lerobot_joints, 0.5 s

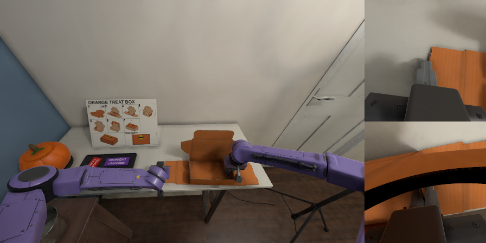R joints 102 62 56 115 -79 -75 79, 461 -266 16, 11 -1 -99, -7 -100 0, 6. L joints 77 39 74 120 -126 -89 118, 494 89 18, 64 -1 -77, -6 -100 -4, 0. Torso joints 741. Base. Camera 132 -1 647, 77 -3 -64, -4 -100 0
{"right_j1.pos": 102.5, "right_j2.pos": 61.9, "right_j3.pos": 56.4, "right_j4.pos": 114.9, "right_j5.pos": -79.1, "right_j6.pos": -75.0, "right_j7.pos": 79.4, "right_grip.pos": 7, "left_j1.pos": 77.5, "left_j2.pos": 38.8, "left_j3.pos": 74.2, "left_j4.pos": 119.6, "left_j5.pos": -126.0, "left_j6.pos": -89.0, "left_j7.pos": 118.3, "left_grip.pos": 0, "t1.pos": 740.6, "forward.pos": 0.0, "left.pos": 0.0, "turn_left.pos": 0.0}

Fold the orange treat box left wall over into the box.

{"right_j1.pos": 101.4, "right_j2.pos": 61.5, "right_j3.pos": 56.1, "right_j4.pos": 114.1, "right_j5.pos": -80.3, "right_j6.pos": -73.6, "right_j7.pos": 79.0, "right_grip.pos": 0, "left_j1.pos": 78.1, "left_j2.pos": 45.0, "left_j3.pos": 77.0, "left_j4.pos": 123.1, "left_j5.pos": -129.1, "left_j6.pos": -75.7, "left_j7.pos": 117.0, "left_grip.pos": 0, "t1.pos": 739.9, "forward.pos": 0.0, "left.pos": 0.0, "turn_left.pos": 0.0}
